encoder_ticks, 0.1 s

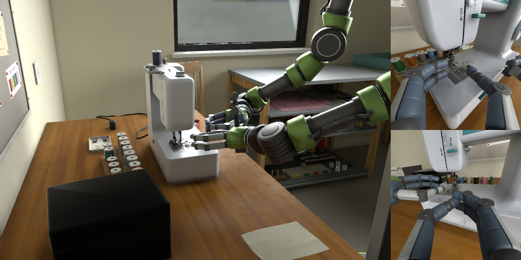R joints 27 2 53 84 -94 -33, 518 -194 108, 87 49 -6, 49 -87 0, 0, tips 0 0 142, 12 2 145, -12 2 145. L joints -23 7 54 101 -49 -26, 570 -97 110, 84 -51 -17, -53 -84 -9, 34, tips 0 28 145, 12 -23 146, -12 -23 146. Torso joints 728. Base. Camera 721 726 433, -16 -93 -34, -99 17 0
2360,2074,2654,3001,975,1677,0,0,0,142,12,2,145,-12,2,145,1787,2131,2662,3193,1490,1748,34,0,28,145,12,-23,146,-12,-23,146,728,0,0,2048

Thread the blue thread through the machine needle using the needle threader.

2359,2078,2646,3000,977,1674,1,0,18,131,12,-14,136,-12,-13,136,1782,2129,2661,3202,1490,1742,29,0,26,145,12,-24,146,-12,-24,146,728,0,0,2048
